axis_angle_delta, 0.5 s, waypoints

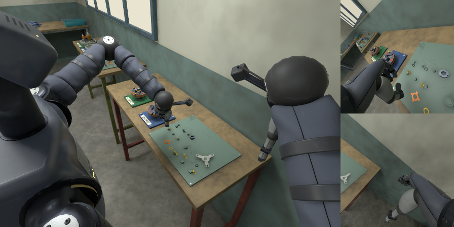R 506 -275 356, 0 0 -100, 100 0 0, 96, tips 15 -12 123, 21 106 124, 4 106 125, -13 107 122, -28 104 102. L 509 208 94, 0 0 -100, -48 -88 0, 8, tips 17 -30 106, 18 -64 108, 6 -43 74, -10 -40 66, -21 -39 60. Base. Camera 131 -389 672, 45 67 -60, 83 -56 0

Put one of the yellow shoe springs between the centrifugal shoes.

right position: 0.0 0.0 0.0
left position: -0.4 -8.8 -1.5; rotation: -0.01 -0.01 -1.00 40.1; gripper: 0.5; thumb: 0.0 0.1 0.0; index: 0.0 0.2 0.0; middle: 0.0 -0.1 0.0; ring: 0.0 0.1 0.0; little: 0.0 0.1 0.0
base: 0.0 0.0 0.0
